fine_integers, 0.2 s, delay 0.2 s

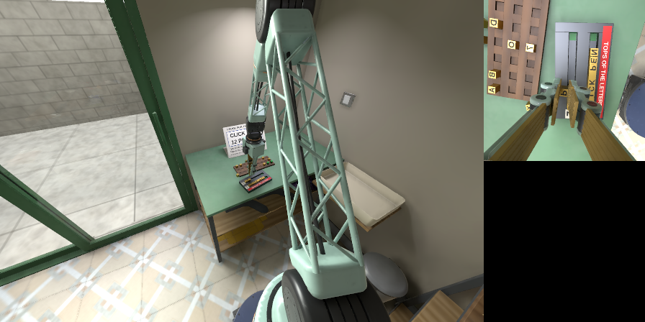R 708 -236 81, 2 1 -100, -100 -2 -2, 13. Base. Camera 55 171 804, 68 -35 -64, -46 -89 0
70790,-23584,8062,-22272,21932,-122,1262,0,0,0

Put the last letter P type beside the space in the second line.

69474,-23957,6337,-23558,20703,-18,0,-4,0,3
